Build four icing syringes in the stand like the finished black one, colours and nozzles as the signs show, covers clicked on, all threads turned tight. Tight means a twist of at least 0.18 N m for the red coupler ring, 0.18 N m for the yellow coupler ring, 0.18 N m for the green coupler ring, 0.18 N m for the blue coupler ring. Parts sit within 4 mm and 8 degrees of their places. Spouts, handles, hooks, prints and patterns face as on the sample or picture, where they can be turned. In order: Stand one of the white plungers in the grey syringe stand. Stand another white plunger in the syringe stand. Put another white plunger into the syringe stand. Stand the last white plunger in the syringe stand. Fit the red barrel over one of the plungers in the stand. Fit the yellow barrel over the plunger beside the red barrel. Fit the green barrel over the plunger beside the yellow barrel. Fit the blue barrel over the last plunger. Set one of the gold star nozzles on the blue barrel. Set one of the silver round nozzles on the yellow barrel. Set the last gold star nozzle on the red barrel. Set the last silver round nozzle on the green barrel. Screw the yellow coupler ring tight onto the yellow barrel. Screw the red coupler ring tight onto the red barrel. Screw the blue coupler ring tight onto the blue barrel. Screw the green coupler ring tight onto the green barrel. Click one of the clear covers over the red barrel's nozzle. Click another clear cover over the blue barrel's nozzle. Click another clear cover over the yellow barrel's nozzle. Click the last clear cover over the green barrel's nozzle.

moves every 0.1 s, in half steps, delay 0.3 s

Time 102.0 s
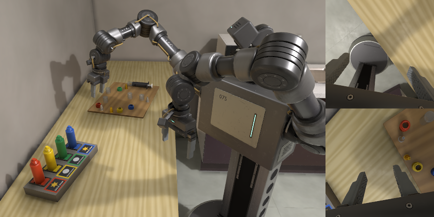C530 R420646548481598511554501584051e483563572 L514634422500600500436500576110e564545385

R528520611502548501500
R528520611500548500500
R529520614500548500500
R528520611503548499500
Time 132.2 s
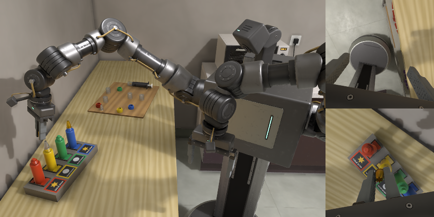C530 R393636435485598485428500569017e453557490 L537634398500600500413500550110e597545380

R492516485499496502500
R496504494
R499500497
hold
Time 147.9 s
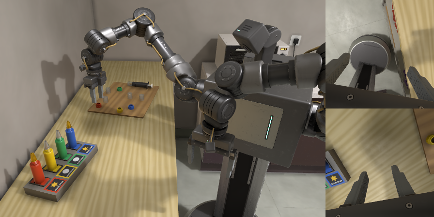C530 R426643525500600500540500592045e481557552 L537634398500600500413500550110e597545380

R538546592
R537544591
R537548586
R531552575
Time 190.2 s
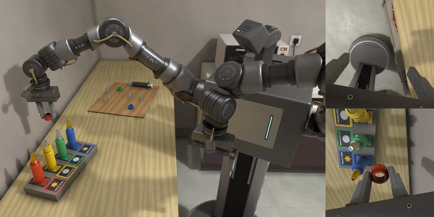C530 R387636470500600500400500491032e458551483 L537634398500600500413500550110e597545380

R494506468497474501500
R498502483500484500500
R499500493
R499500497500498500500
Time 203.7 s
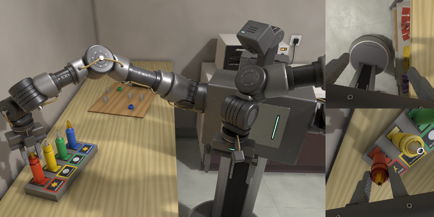C530 R389651425500600500581500558032e446572458 L550634390500600500407500536110e611545381

R500500500502608501500e500502500
R500500500500600500500e500500500
R500500500500564500500
R500500500500526500500
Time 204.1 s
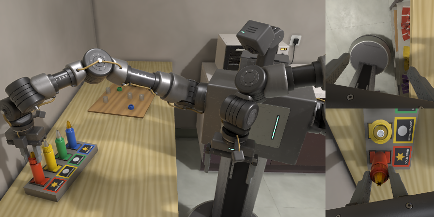C530 R389651425500600500599500485032e445575458 L550634390500600500407500536110e611545381

hold
hold
R500500500502500501511
hold
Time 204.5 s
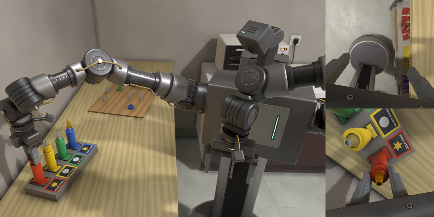C530 R389651425501600500581499441032e445576458 L550634390500600500407500536110e611545381

hold
hold
R500498500
hold
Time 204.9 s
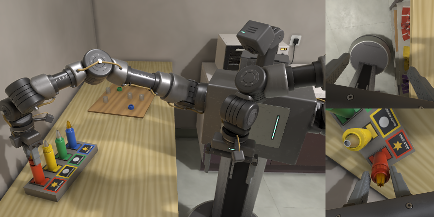C530 R389651425500600500580500441043e445576457 L550634390500600500407500536110e611545381

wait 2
R500500500500456500500
R500500500498414499500
R502498501498394499500
R502498501499392502500
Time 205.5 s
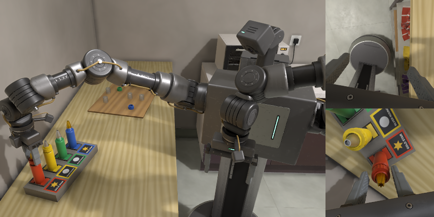C530 R389651425500600500581500441043e445576457 L550634390500600500407500536110e611545381

R502498501499392502500
R500500500500392500500
R500500500500392500500
R501500498500394500500
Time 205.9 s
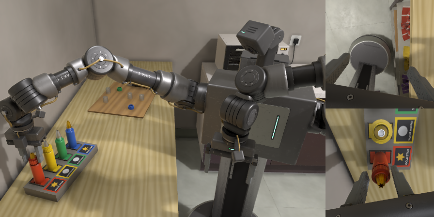C530 R389651425500600500600500505043e446572458 L550634390500600500407500536110e611545381

R500498500500392500500
R502498501500392500500
R500498500497394501500
R500500500498394499500
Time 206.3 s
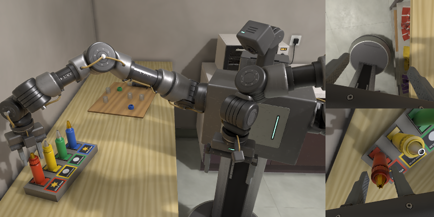C530 R389651425500600500568500574043e449568457 L549634390500600500407500536110e611545381

R500500500500394500500
R500500500500394500500
R500498500497394501500
R502498501498392499500
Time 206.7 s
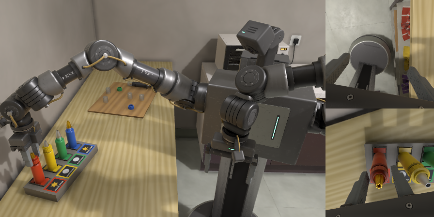C530 R389651425500600500497500600043e451565456 L550634390500600500407500536110e611545381

R502500501500392500500
R500500500500392500500
R500500500498394499500
R500500500498394499500
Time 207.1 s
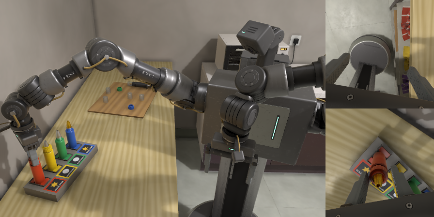C530 R389651425500600500428500569043e453563454 L550634390500600500407500536110e611545381

R500500500499394502500
R500498500499392502500
R502498501500392500500e501502494
R500500500500392500500
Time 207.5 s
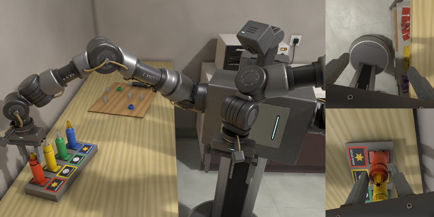C530 R389651425501600500400501499043e454563451 L550634390500600500407500536110e611545381

R500500500498394499500e497502501
R500500500500400500500e498498504
R501498498500434500500
hold
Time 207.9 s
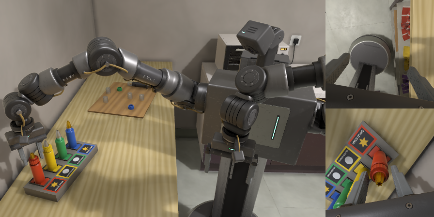C530 R389651425500600500429500429043e455563449 L550634390500600500407500536110e611545381

hold
R500500500500500500460
R500500500500500500460
R502500501500500500460
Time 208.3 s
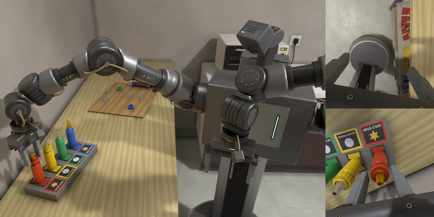C530 R389651425500600500471500404043e455563449 L550634390500600500407500536110e611545381

R502500501500500500461
hold
hold
hold
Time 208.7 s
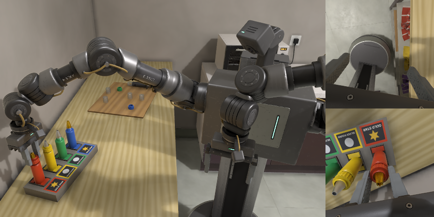C530 R389651425500600500471500404032e455563449 L550634390500600500407500536110e611545381

hold
R500500500500544500500
R500500500500586500500
R500500500500606500500
R500500500500608500500
R500500500500608500500
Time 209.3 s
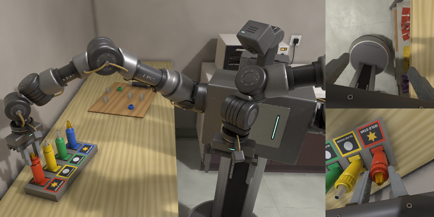C530 R389651425500600500452500412032e455563449 L550634390500600500407500536110e611545381

R500500500500606500500
R500500500500608500500
R498500499499608502500
R498500499501608503500
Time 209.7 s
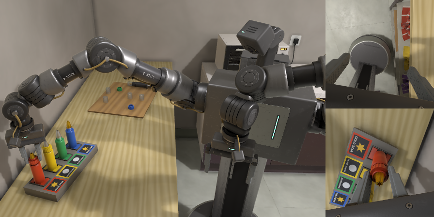C530 R389651425501600500404501471032e453563452 L550634390500600500407500536110e611545381

R498500499501606503500
R498500499501606503500
R497500501501608503500
R497500501501606503500
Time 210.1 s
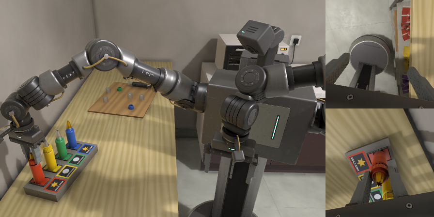C530 R389651425501600500411501546032e452564455 L550634390500600500407500536110e611545381

R497500501502608501500
R497502501502608501500
R497502501502606501500
R497502501502608501500
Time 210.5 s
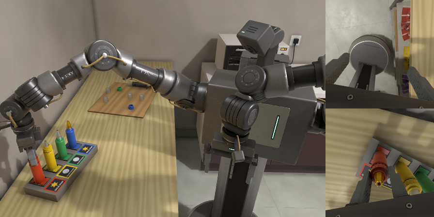C530 R389651425501600500469500595032e450566457 L550634390500600500407500536110e611545381

R499502502502608501500
R499502502502608501500
R500502500502608501500
R500502500502608501500
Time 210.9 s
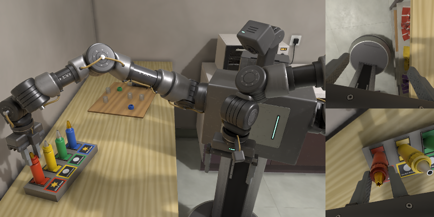C530 R389651425501600500544500590032e447570458 L550634390500600500407500536110e611545381

R500502500500606500500
R499502502500606500500
R499502502500608500500e497506501
R500502500500608500500
